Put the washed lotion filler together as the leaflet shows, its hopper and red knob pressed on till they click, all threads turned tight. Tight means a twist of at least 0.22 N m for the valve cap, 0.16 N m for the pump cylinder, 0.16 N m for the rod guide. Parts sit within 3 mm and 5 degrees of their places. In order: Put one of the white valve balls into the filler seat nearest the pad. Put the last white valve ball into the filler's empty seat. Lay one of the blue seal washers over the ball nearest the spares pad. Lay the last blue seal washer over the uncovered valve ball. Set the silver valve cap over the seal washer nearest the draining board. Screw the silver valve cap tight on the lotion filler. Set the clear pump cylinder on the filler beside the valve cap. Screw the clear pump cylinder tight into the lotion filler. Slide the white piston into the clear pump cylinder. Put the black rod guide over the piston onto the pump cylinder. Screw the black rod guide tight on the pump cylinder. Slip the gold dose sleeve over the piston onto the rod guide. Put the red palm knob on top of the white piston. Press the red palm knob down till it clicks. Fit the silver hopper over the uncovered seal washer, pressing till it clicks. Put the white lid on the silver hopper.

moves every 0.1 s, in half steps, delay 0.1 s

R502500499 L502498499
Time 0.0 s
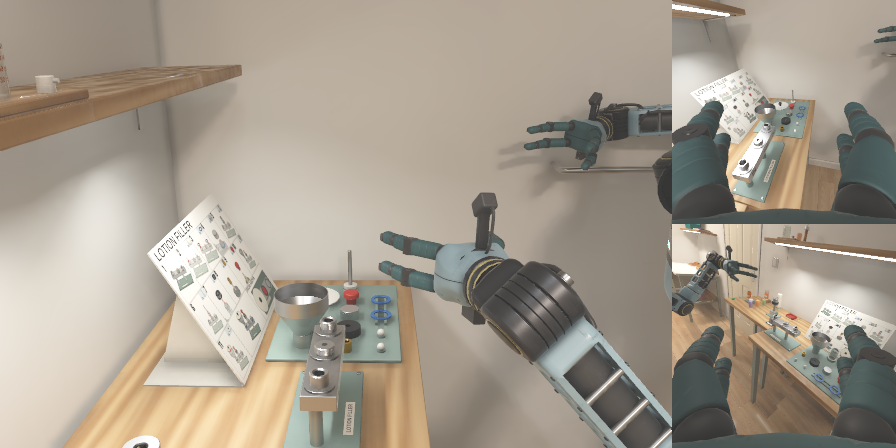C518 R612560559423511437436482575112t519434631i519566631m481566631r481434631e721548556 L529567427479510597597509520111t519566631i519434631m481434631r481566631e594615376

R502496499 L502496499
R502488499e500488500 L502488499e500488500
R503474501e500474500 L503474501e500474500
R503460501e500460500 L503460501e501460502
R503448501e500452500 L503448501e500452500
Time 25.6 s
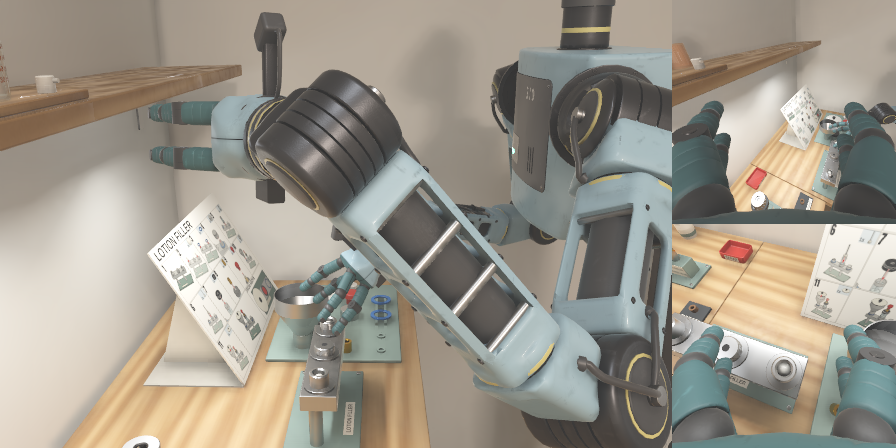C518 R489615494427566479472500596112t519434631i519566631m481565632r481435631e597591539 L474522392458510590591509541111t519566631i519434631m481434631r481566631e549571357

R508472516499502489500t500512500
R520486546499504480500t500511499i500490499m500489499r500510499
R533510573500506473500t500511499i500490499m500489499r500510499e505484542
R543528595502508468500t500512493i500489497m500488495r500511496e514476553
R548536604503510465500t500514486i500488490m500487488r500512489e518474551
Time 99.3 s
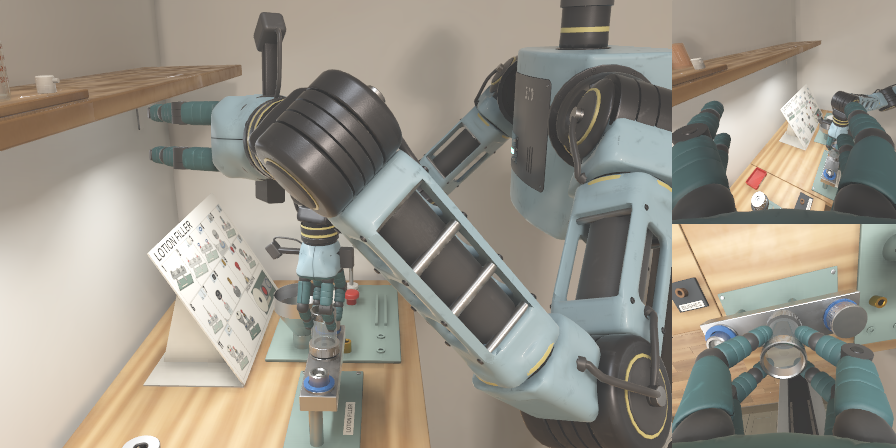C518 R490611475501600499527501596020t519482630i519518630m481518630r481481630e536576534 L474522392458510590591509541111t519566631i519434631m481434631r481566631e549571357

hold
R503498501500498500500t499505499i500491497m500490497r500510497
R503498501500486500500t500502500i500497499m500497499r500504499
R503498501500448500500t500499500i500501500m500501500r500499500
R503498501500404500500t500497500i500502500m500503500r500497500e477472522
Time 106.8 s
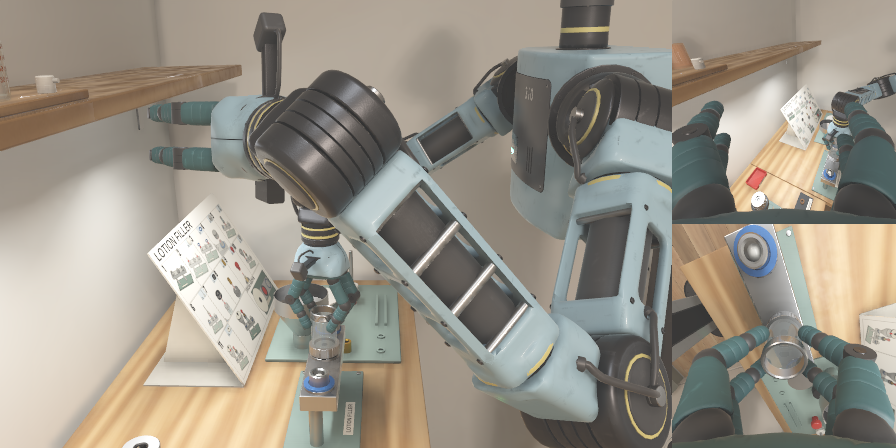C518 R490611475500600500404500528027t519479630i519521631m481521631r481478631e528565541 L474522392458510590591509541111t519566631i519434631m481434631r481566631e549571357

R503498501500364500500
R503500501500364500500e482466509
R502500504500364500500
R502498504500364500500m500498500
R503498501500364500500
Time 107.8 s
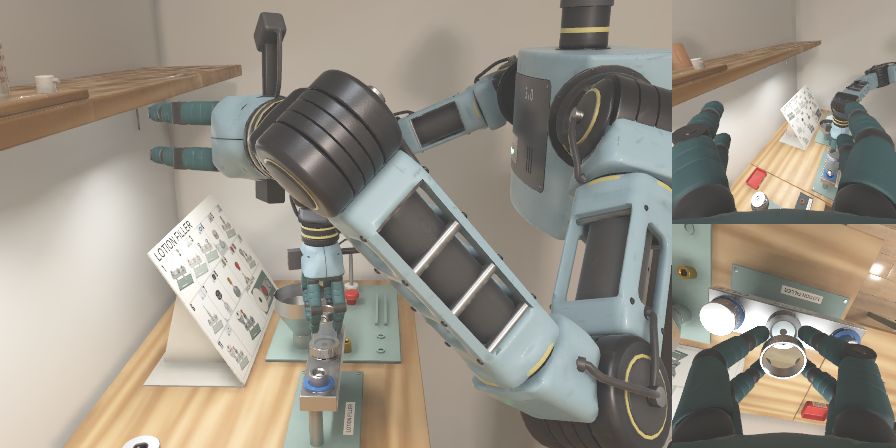C518 R490611475500600500531500405026t519479630i519521631m481520630r481478631e522553544 L474522392458510590591509541111t519566631i519434631m481434631r481566631e549571357

R501500502500364500500e489472501
R503498501498372501500
R504498503498412501500
R502498504500458500500
R501500502500488500500
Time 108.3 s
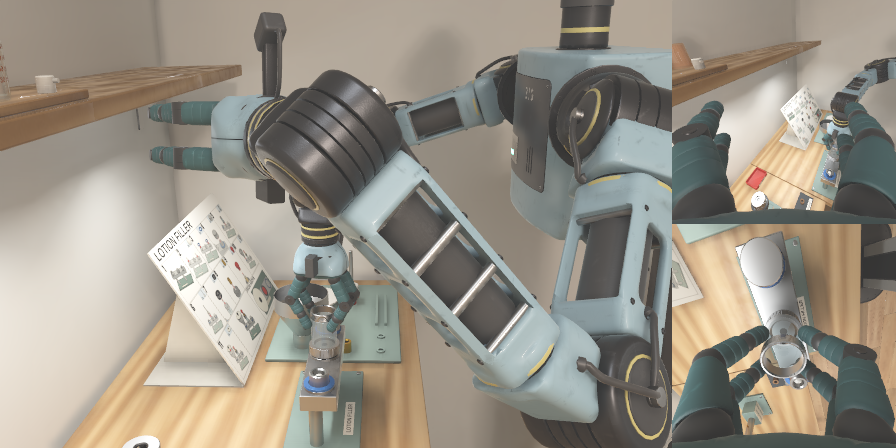C518 R490611474500600499595500468027t519479630i519521631m481520630r481478631e520548545 L474522392458510590591509541111t519566631i519434631m481434631r481566631e549571357

hold
hold
R502498504500504500500t499498501i500501501m500502501r500504501
R502498504500506500500
R504500503500510500500r500499500
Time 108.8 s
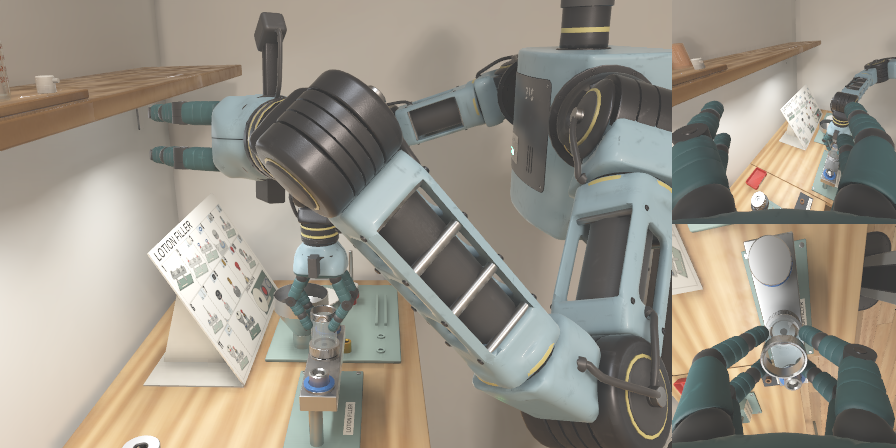C518 R490611475500600500597499477029t519478631i519522631m481521631r481479631e520548545 L474522392458510590591509541111t519566631i519434631m481434631r481566631e549571357

R503500501500518500500t500505499i500492498m500492498r500506498
R504500503500556500500t500511496i500483494m500484494r500515494
R504500503500596500500t500515495i500477491m500477491r500522491
R504498503500624500500t500508497i500486495m500486495r500514495
R504498503500632500500t500509497i500484494m500486495r500515494
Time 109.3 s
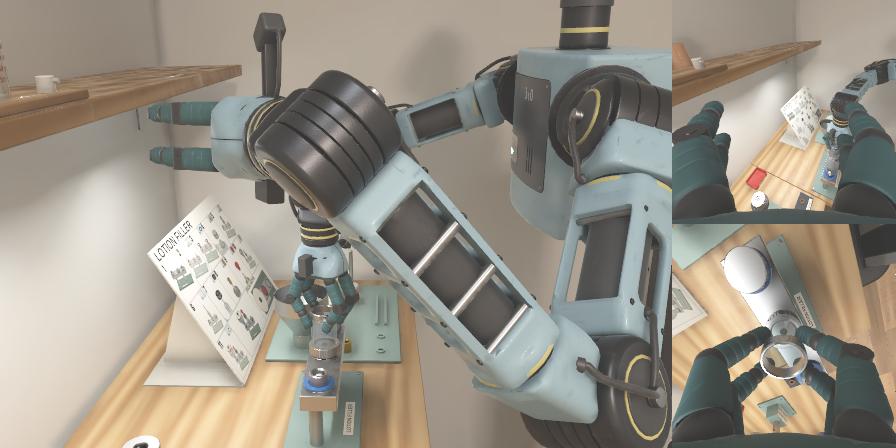C518 R490612474500600500580499440023t518480630i519519631m481517630r481482630e521549545 L474523392458510590591509541111t519566631i519434631m481434631r481566631e549571357

R504498503500634500500t500511496i500482492m500484493r500517493
R504498503500636500500t500512496i500479491m500481492r500519492e506518495
R504498503500636500500
R504498503499634498500
R505498502499634498500
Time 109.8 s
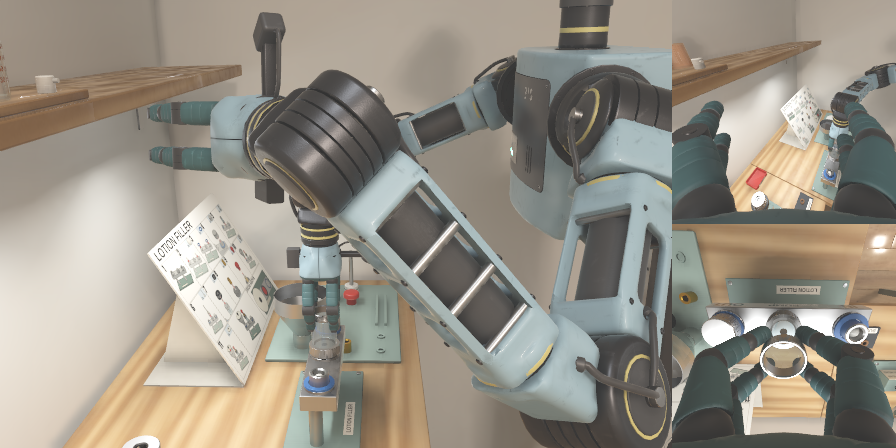C518 R490612475500600500485500401023t519480630i519519630m481517630r481482630e523554544 L474523392458510590591509541111t519566631i519434631m481434631r481566631e549571357

R505498502499634498500
R504498500500634500500
R504498500500634500500e509522491
R504498500500634500500
R504498500500636500500
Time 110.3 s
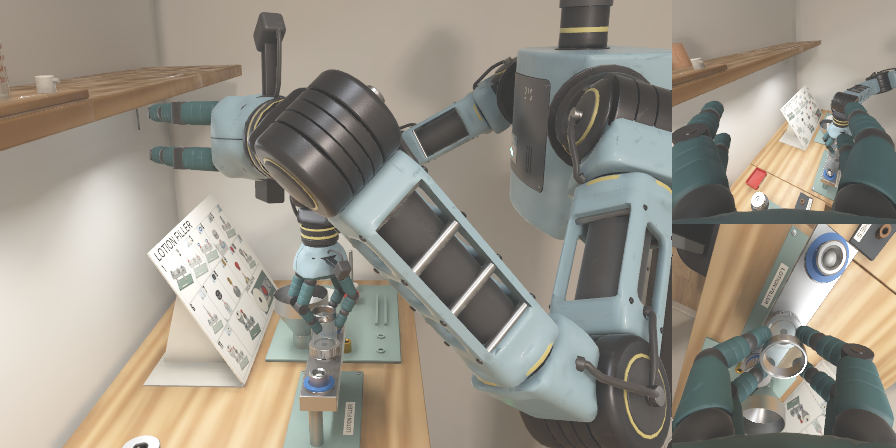C518 R490612475500600500406500465023t519480630i519519630m481517630r481482630e526560543 L474522392458510590591509541111t519566631i519434631m481434631r481566631e549571357

R504498500500636500500
R504498498500634500500
R504498498500634500500
R502498499500634500500e516526483
R502498499500634500500
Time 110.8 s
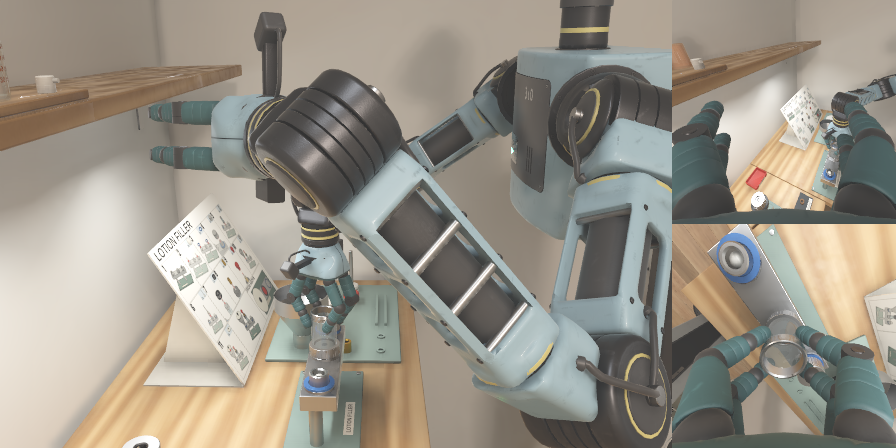C518 R490612475500600500424500565023t519480630i519519630m481517630r481482630e529567540 L474522392458510590591509541111t519566631i519434631m481434631r481566631e549571357

R502498499500634500500
R502498499500634500500
R500498500500628500500
R500498500500588500500e513518485
hold
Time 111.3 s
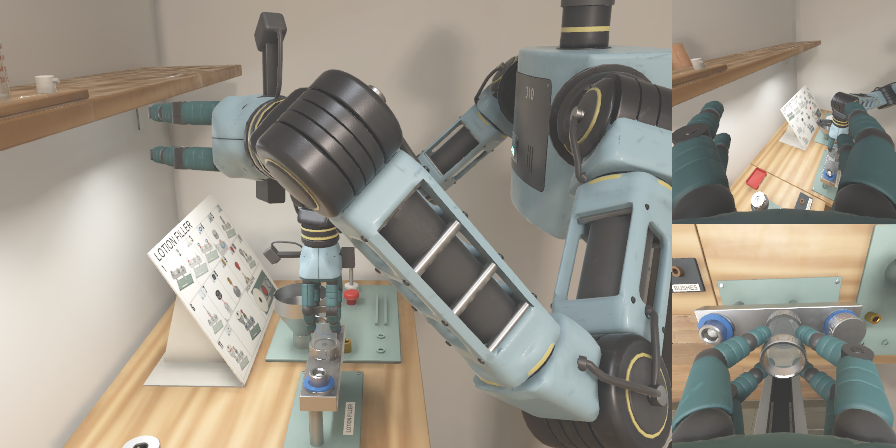C518 R491612475501600500509500600022t519480630i519519630m481517630r481482630e534574535 L474522392458510590591509541111t519566631i519434631m481434631r481566631e549571357

hold
hold
hold
Rt500506499i500490497m500491497r500510497
R501498502499488503500t500499500i500499500m500499500r500499500
R501498502499452503500t500498500i500502500m500502500r500498500
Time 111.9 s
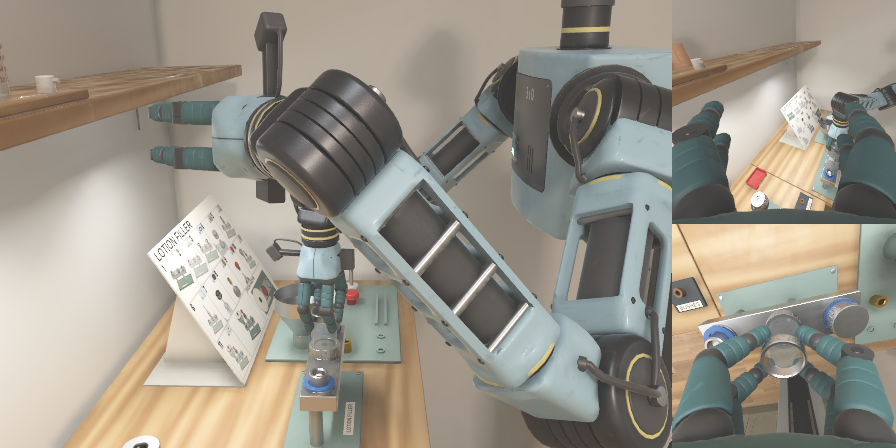C518 R491612475501600500527500596024t519480630i519519631m481517630r481482630e535575534 L474522392458510590591509541111t519566631i519434631m481434631r481566631e549571357

R501498502500412500500t500498500i500502500m500502500r500498500
R500498500500388500500
R500498500500380500500
R501498502498378501500t500501499e479468521
R501498502498378501500m500499499
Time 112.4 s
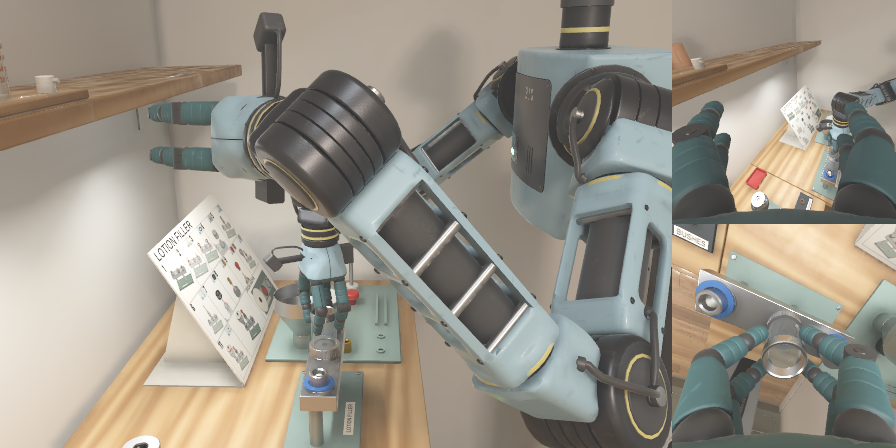C518 R490612475500600500456500590028t519478630i519522631m481520631r481479631e532571537 L474522392458510590591509541111t519566631i519434631m481434631r481566631e549571357

R501498502498378501500t500501500
R503498501500386500500
R503498501500422500500r500501499
R503500501499462498500
Rm500498500
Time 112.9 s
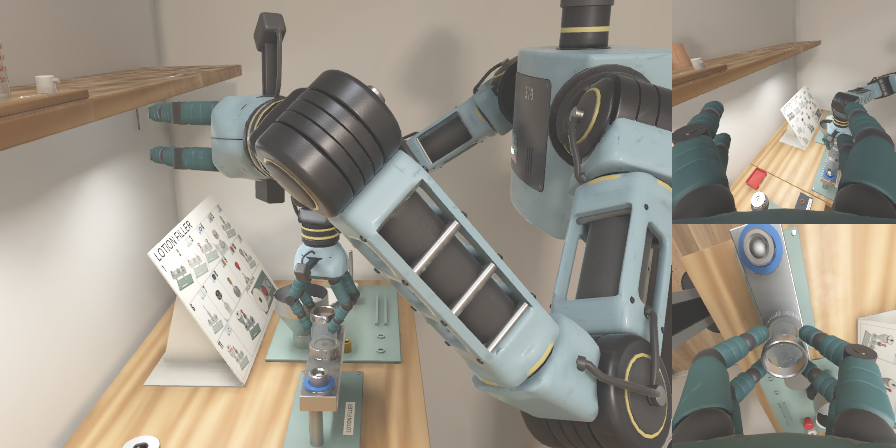C518 R490612475500600500405500532027t519479630i519522631m481520630r481479631e528565541 L474522392458510590591509541111t519566631i519434631m481434631r481566631e549571357

hold
R503498501r500501500
Rt500503501i500496500m500502501r500498501
R503498501500504500500
R503500501500506500500t500498501i500499500r500498501
R503500501500510500500t500504498i500491497m500489497r500509498
R502500504500518500500t500509496i500484494m500483494r500517494
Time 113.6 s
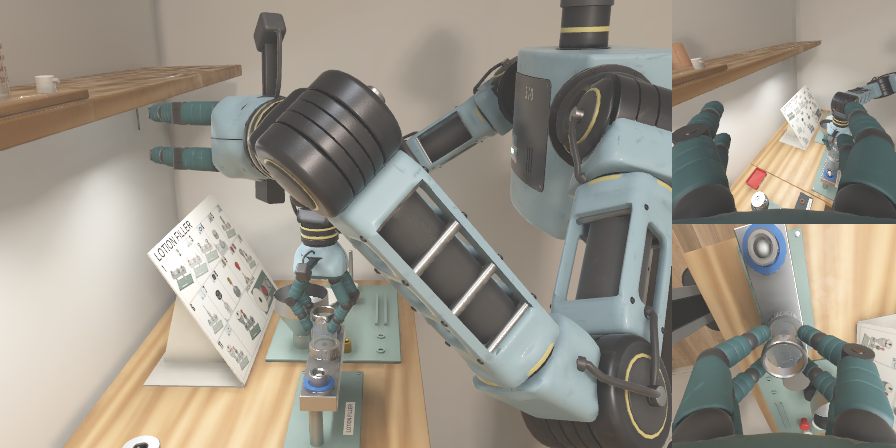C518 R490612475501600500404501529025t519480631i519521631m481522631r481478631e528565541 L474522392458510590591509541111t519566631i519434631m481434631r481566631e549571357

R504500503500550500500t500507498i500488496m500487496r500513496
R504498503501584502500t499507498i500487495m500485495r500514495e508514494
R503498501501608502500t499509497i500485494m500483494r500516494
R503498501500618500500t500511496i500482493m500480492r500518493
R503498501500620500500t500513495i500480491m500478490r500521491
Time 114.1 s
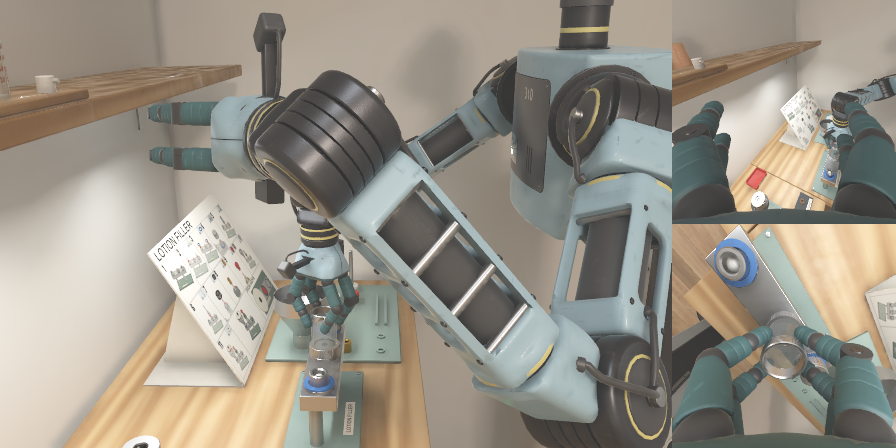C518 R490612475500600500427500568019t519482630i519517630m481519630r481482630e530568540 L474523392458510590591509541111t519566631i519434631m481434631r481566631e549571357

R503498501500620500500t500515495i500478490m500475489r500522490
R505498502500622500500t499512495i500479489m500471486r500525488e517526481
R505498502500616500500t499512495i500478489m500473488
R510498502500580500500i500482491m500471487r500526488
R512498501500542500500
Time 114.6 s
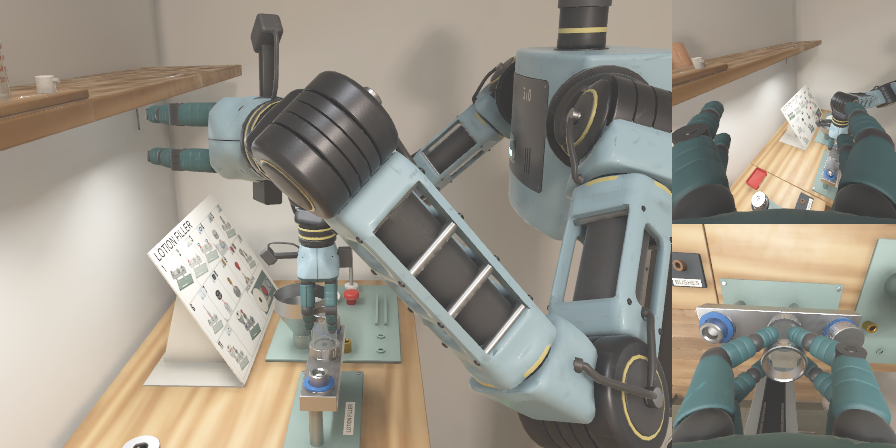C518 R489612475501600499510501600004t519489627i519509628m481522631r481479630e534574536 L473523392458511590591509541111t519566631i519434631m481434631r481566631e549571357

Ri500487492
hold
hold
R514496498501502502500t500505498i500489493
Rt500499500i500496497m500478491r500521492
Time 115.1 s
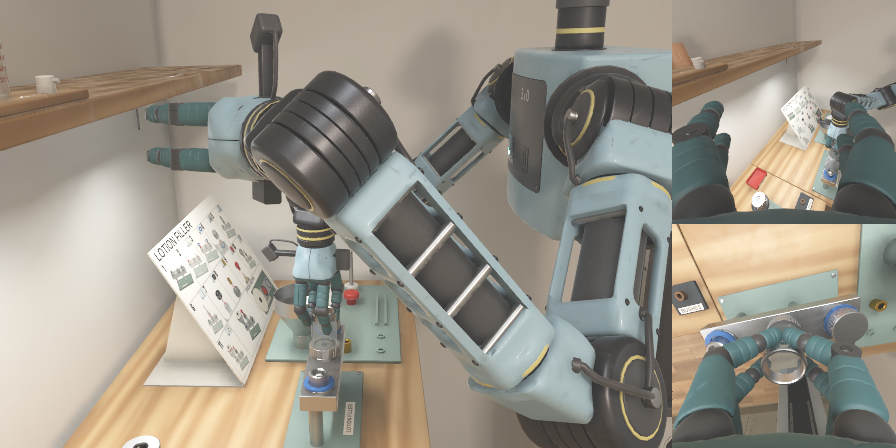C518 R489612475501600499527500596000t519491626i519506627m481522631r481478631e535575535 L473523392458511590591509541111t519566631i519434631m481434631r481566631e549571357

Rt500489503i500511502m500493497r500506498
Rt500482504i500521504m500504500r500495500
Rt500482504i500524504m500505500r500493501
R514496502t500490502i500526504m500504500r500493501
Ri500520501m500502500r500496500
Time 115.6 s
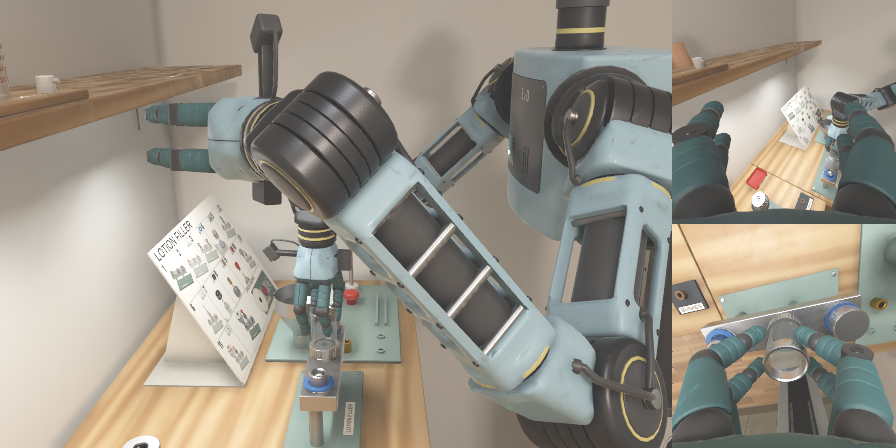C518 R490612474501600500527500596033t519473631i519522630m481527631r481474631e535575534 L474523392458510590591509541111t519566631i519434631m481434631r481566631e549571357

Ri500507500r500499500
Ri500498500
Ri500495500m500499500
Ri500495500
hold
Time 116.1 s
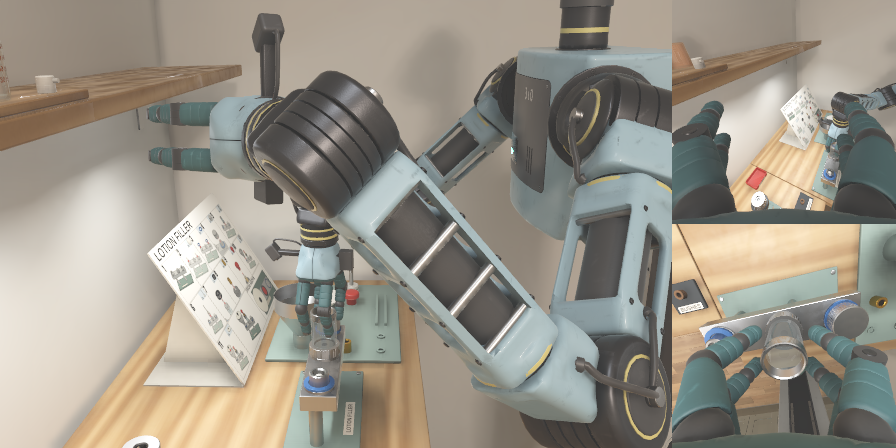C518 R490612475500600500528500596043t519471631i519530631m481528631r481472631e535575534 L473523392458510590591509541111t519566631i519434631m481434631r481566631e549571357

R505498502
hold
R501496502500498500500t500505500i500495500m500495500r500505500
R501478502499490503500
R503456505501480506500t500505500i500495500m500495500r500505500
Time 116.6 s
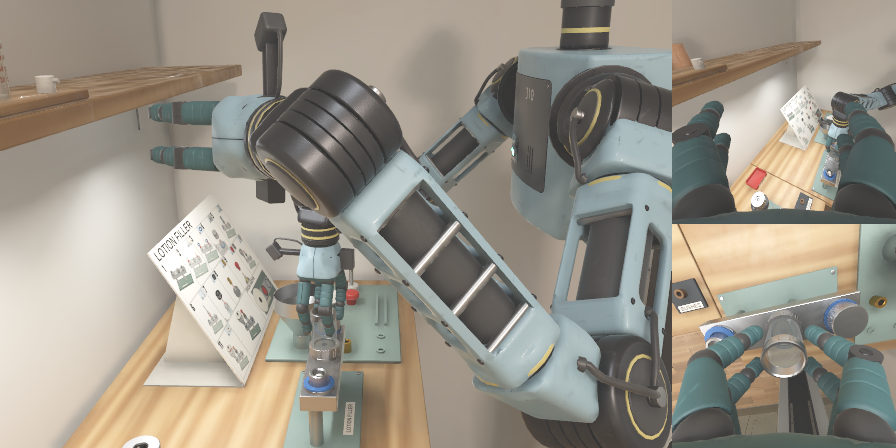C518 R490612475500600500527500596039t519473631i519528631m481527631r481473631e535575534 L474522392458510590591509541111t519566631i519434631m481434631r481566631e549571357

R506430513502474514500t500504500i500495500m500496500r500505500
R509414527504474522500t500505498i500493498m500493498r500508498
R510414553505478529500t500502500i500498500m500498500r500502500e497474555
R511428579506484530500t500507498i500490497m500490497r500510497e513476578
R513456600506490530500t500499501i500501501m500501501r500499501e535480596
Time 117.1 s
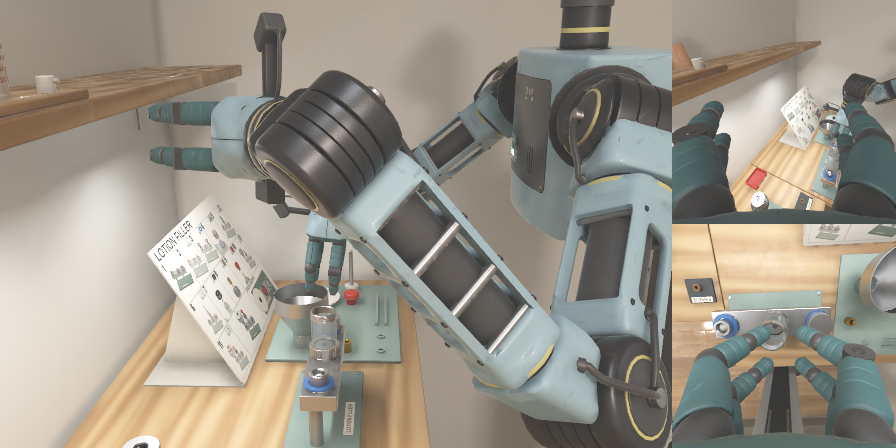C518 R491597479487599501510500599024t519480630i519520630m481519630r481481630e533571540 L474522392458510590591509541111t519566631i519434631m481434631r481566631e549571357

R515480613505496529500e556484606
R516500617501506526500e577484609
R515508617499516525500e592478607
R510512617493524523500e601468602
R503512616492530524500m500501500r500499500e603456594
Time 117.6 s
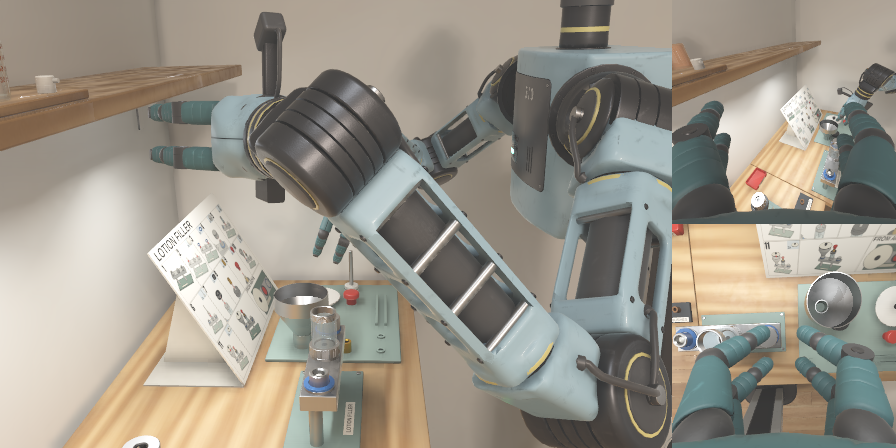C518 R493592506463593503512501599025t519479631i519520631m481520631r481480631e547567564 L474522392458510590591509541111t519566631i519434631m481434631r481566631e549571357

R499512609486536522500
R500510596484540521500e594450561
R512508574484536517500e583458542
R524504550484532512500e568466530
R522502527490520507500e542478518
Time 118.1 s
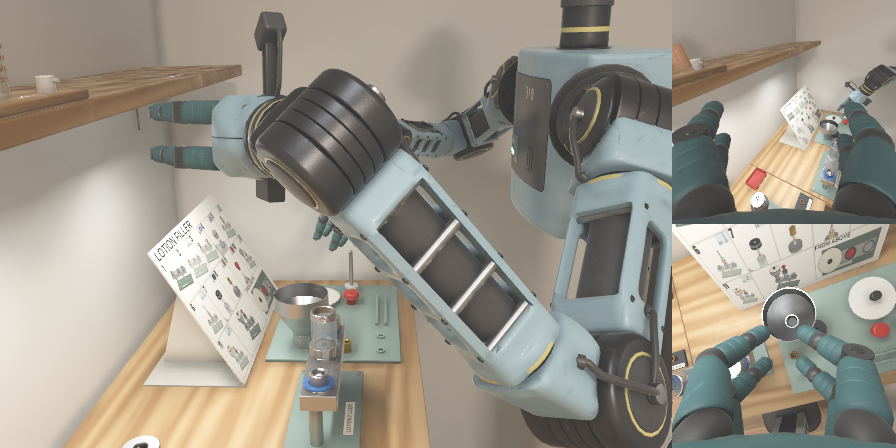C518 R494594528450586505537517591025t519479631i519520631m481520631r481480631e570556582 L474522392458510590591509541111t519566631i519434631m481434631r481566631e549571357

hold
hold
hold
hold
hold
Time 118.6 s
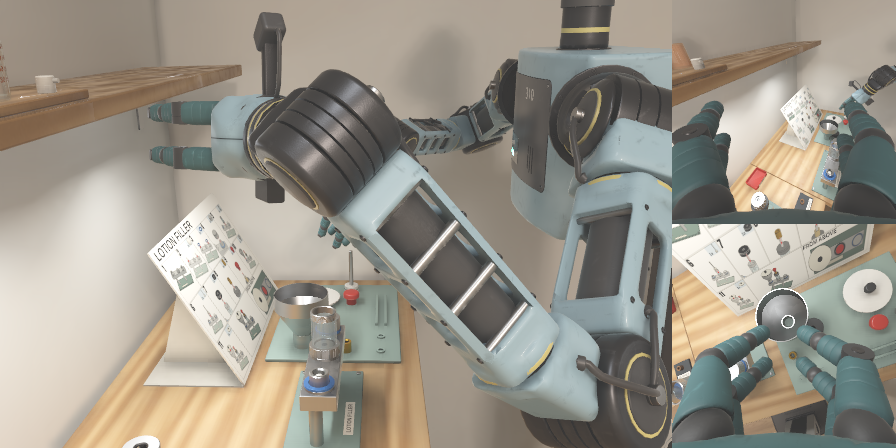C518 R496595530448585505543520588025t519479631i519520631m481521631r481480631e575553584 L474522392458510590591509541111t519566631i519434631m481434631r481566631e549571357

hold
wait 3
R500498500499500503500
R484498503497500508500e507518492
R457496516497502517500e515542481
R429500546498508528500e530568466
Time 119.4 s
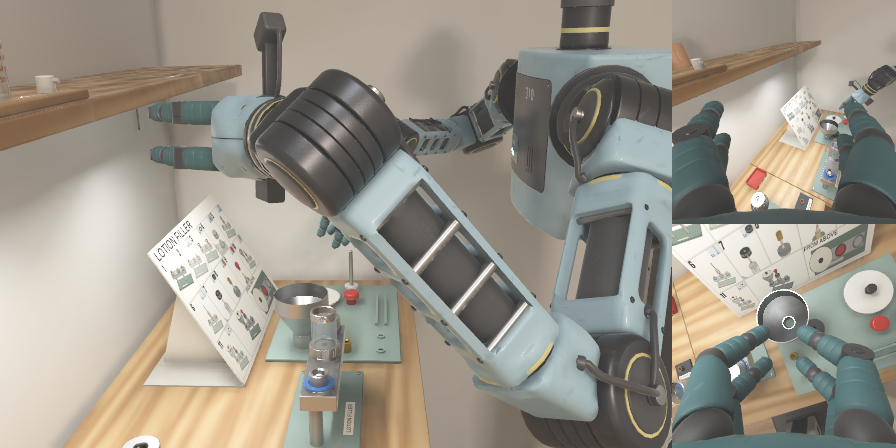C518 R495594530447585505542521588025t519479631i519520631m481521631r481480631e576554584 L474522392458510590591509541111t519566631i519434631m481434631r481566631e549571357

R420510592504518536500e556584451
R439532654515528535500e584588435
R486560711528538526500e607582424
R549584748541546511500e620564418
R604594747547546495500e616544419
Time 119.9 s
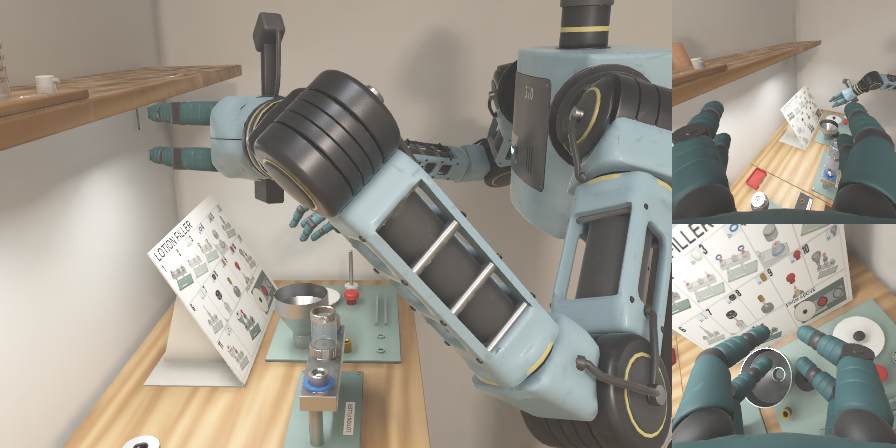C518 R480597549432572514547528584025t519479631i519520631m481521631r481480631e589571572 L474523392458510590591509541111t519566631i519434631m481434631r481566631e549571357

R629584711544538485500e597524429
R612560644532526484500e568512447
R567532574520516490500e534506470
R527510529e511504486
hold
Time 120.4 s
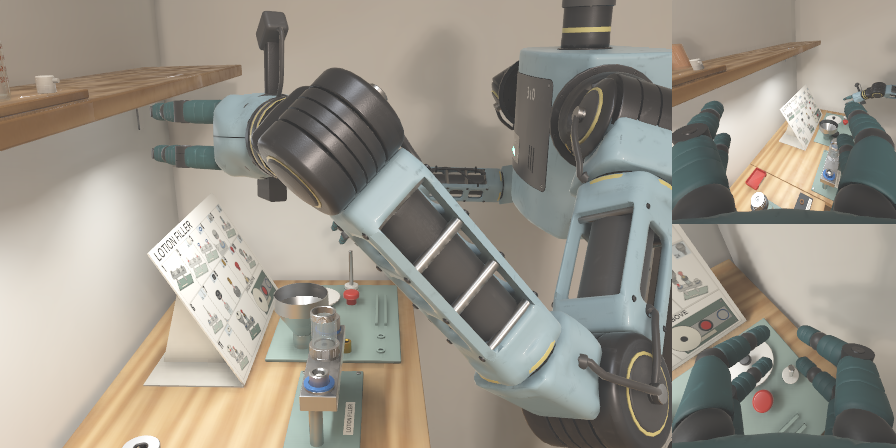C518 R501614595443565551568503573025t519479631i519520631m481521631r481480631e609576559 L474522392458510590591509541111t519566631i519434631m481434631r481566631e549571357

R503500501502502499500
hold
hold
R502510499
R499526498
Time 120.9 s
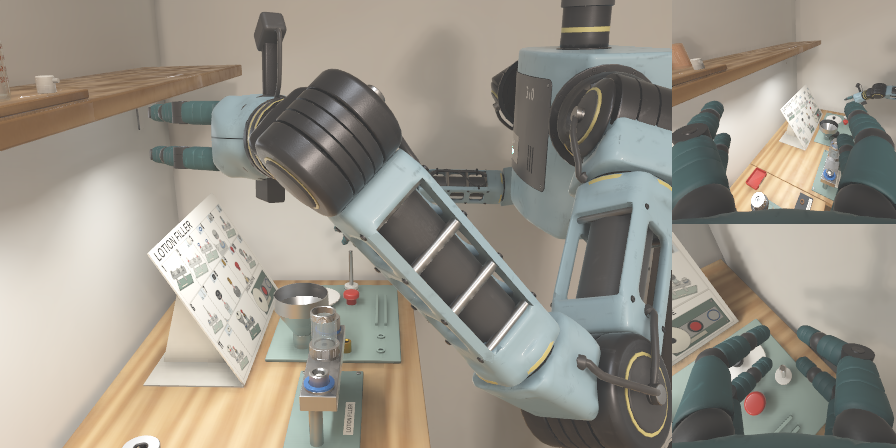C518 R503615597445564554570500571025t519479631i519520631m481521631r481480631e609577558 L474522392458510590591509541111t519566631i519434631m481434631r481566631e549571357

R499540498500498500500
R500544500
R502540499
R502534499500500500500e495506494
R504522498
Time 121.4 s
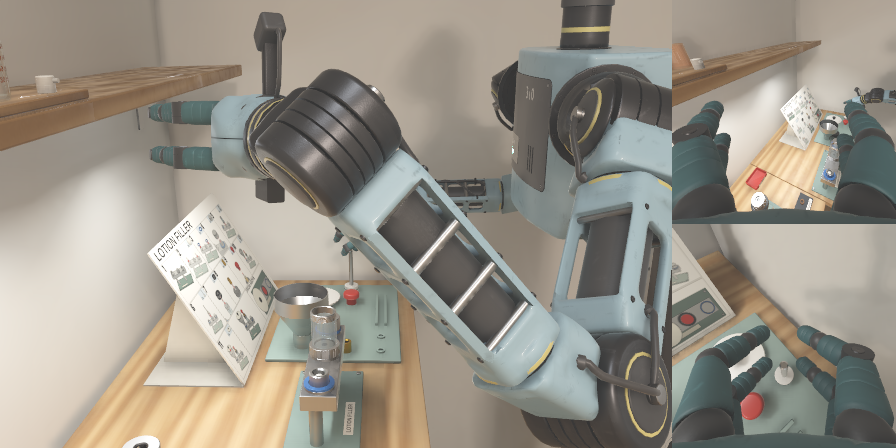C518 R502623597445564554570500572025t519479631i519520631m481521631r481480631e608579555 L474522392458510590591509541111t519566631i519434631m481434631r481566631e549571357

R503510501
hold
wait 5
R500498500
hold
hold
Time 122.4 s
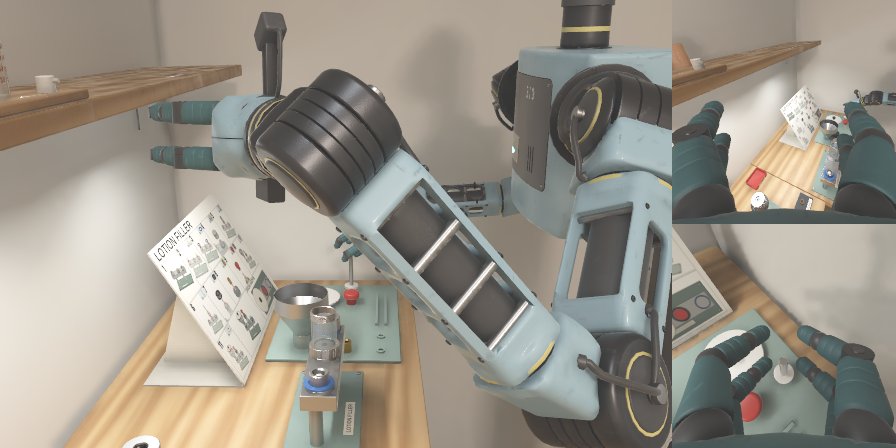C518 R502626597445564554570500572025t519479631i519520631m481521631r481480631e607579555 L474522392458510590591509541111t519566631i519434631m481434631r481566631e549571357

hold
R503500501t500508500i500496501m500496501r500504501
Rm500495500r500505500
Ri500495500m500494500r500506500
Ri500494499m500493499r500507499
Rm500493499r500507499
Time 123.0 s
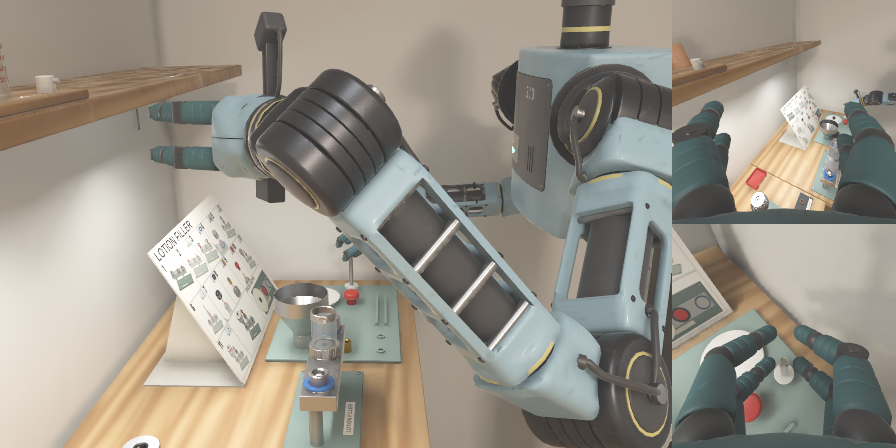C518 R502626597445564554570500572014t519486631i519517632m481516631r481484631e607579555 L474522392458510590591509541111t519566631i519434631m481434631r481566631e549571357

Rm500493499r500507499
Ri500499500m500493498r500507498
Rm500493498r500508497
hold
hold
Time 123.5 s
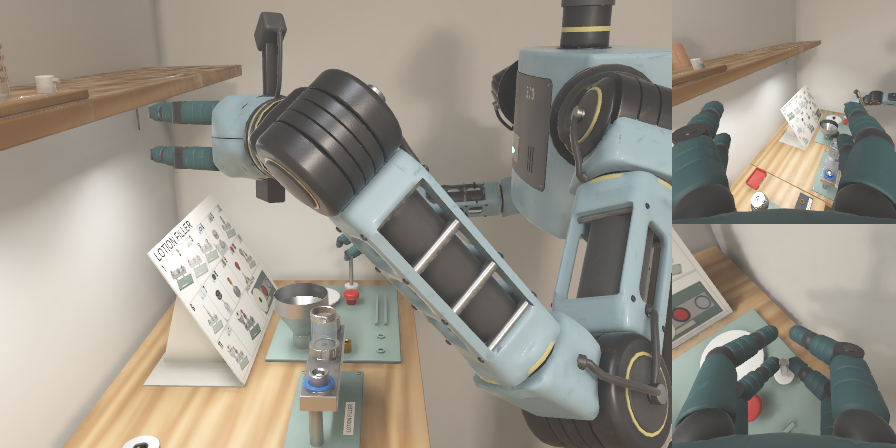C518 R502626597445564554570500572010t519487631i519513631m481511631r481489631e607580555 L474522392458510590591509541111t519566631i519434631m481434631r481566631e549571357

R502476499500498500500
R501450497500494500500
R501420484500488500500e517470532
R499406465500482500500e522462536
R495412434500476500500e519468526
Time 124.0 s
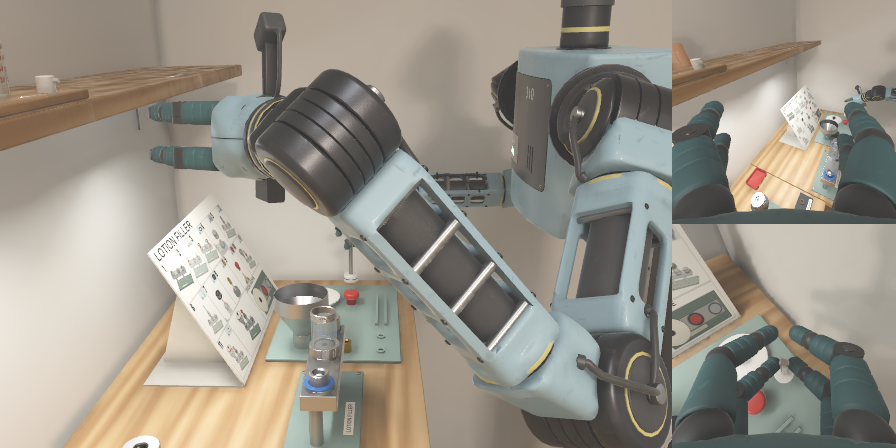C518 R502616595443564551566500575010t519487631i519513631m481511631r481489631e609577558 L474522392458510590591509541111t519566631i519434631m481434631r481566631e549571357

R491428409500474500500e511480514
R489444390501476502500e504492505
R486456384500478500500e493502503
R472460387498478501500e469510510
R455462393498476501500e443518516
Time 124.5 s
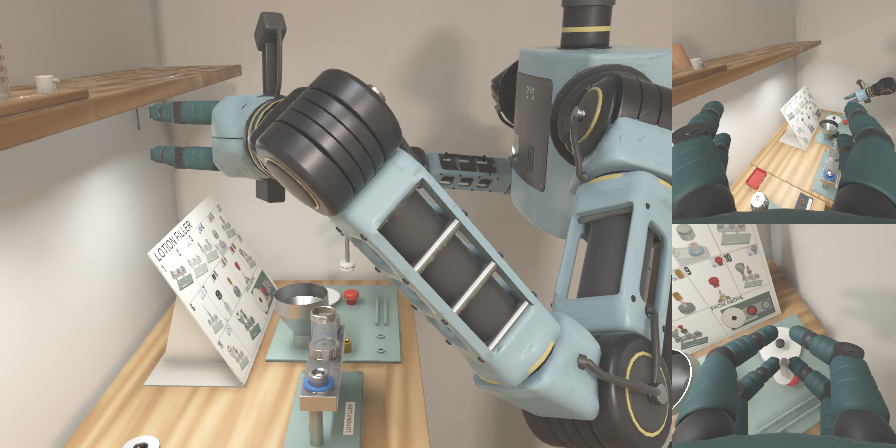C518 R499602573434564540552499586010t519487631i519513631m481511631r481489631e611573561 L474522392458510590591509541111t519566631i519434631m481434631r481566631e549571357

R442464395498476501500e424524517
R441466395500478500500e411528510
R443466392500478500500e410530497
R452466388498480501500e411532485
R463466382498480501500e414532475
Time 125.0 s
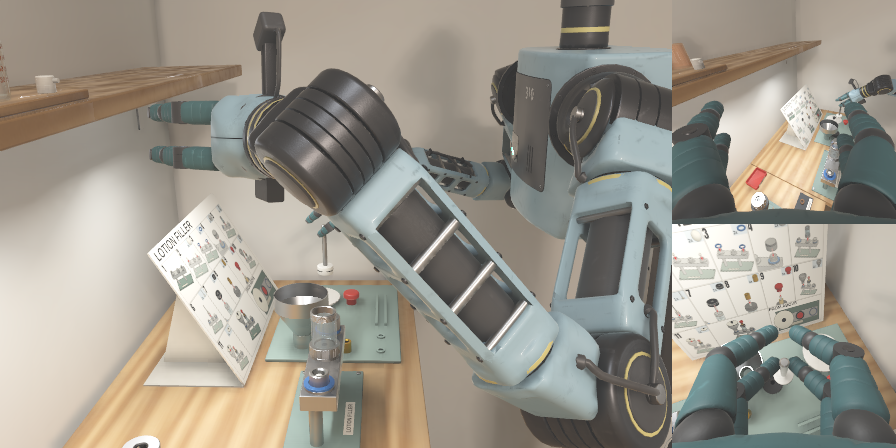C518 R486594549429564529536499593010t519487631i519513631m481511631r481489631e595578563 L474522392458511590591509541111t519566631i519434631m481434631r481566631e549571357

R471466381498480501500e419532466
R479466379498480501500e424530457
R487466377498480501500e426528449
R496466377498478501500e434524445
R504466376498478501500e438522441
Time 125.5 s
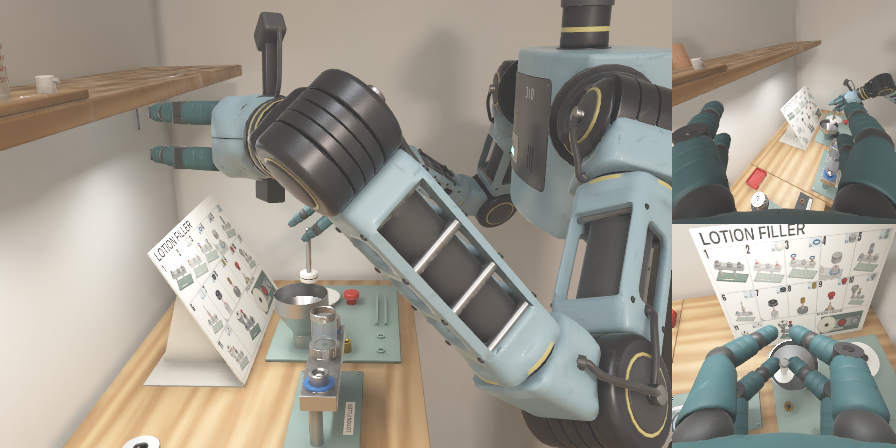C518 R480587521425564518523499597010t519487631i519513631m481511631r481489631e577585555 L474522392458511590591509541111t519566631i519434631m481434631r481566631e549571357

R512466379498478501500e442518439
R520464380500478500500e445514438
R526462383500476500500e449508436
R531460385498476501500e453504436
R535460392498474501500e457502439
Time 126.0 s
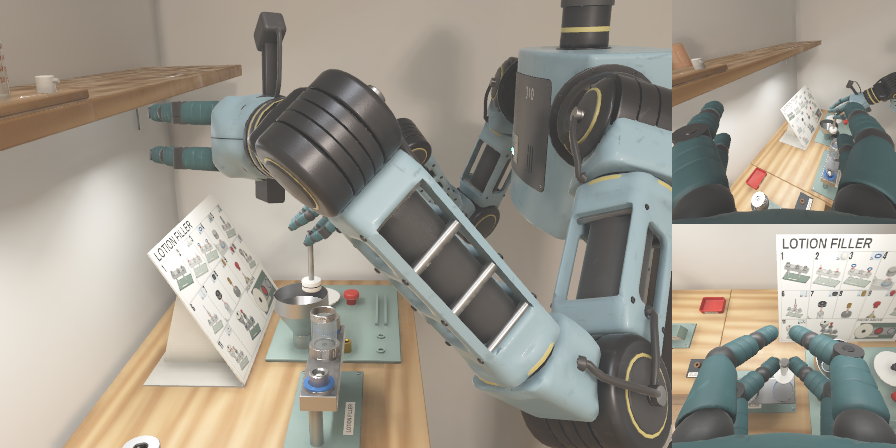C518 R484579493423564505506499600010t519487631i519513631m481511631r481489631e563589541 L474522392458510590591509541111t519566631i519434631m481434631r481566631e549571357

R534466401498474501500e464500444
R523490429500478500500
R510516457500482500500
R502520481
hold
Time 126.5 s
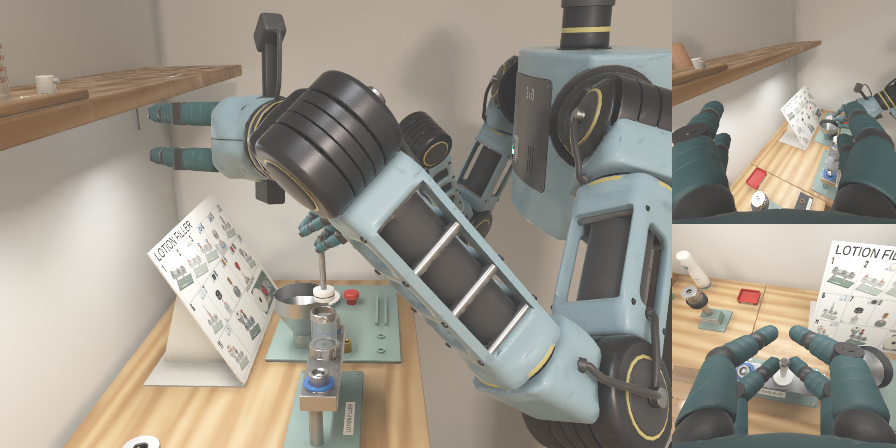C518 R488576475424564492489499599009t519487631i519513631m481511631r481489631e557590531 L474523391458510590591509541111t519566631i519434631m481434631r481566631e549571357

R504502500497498499500
hold
hold
R499512503
R497524504
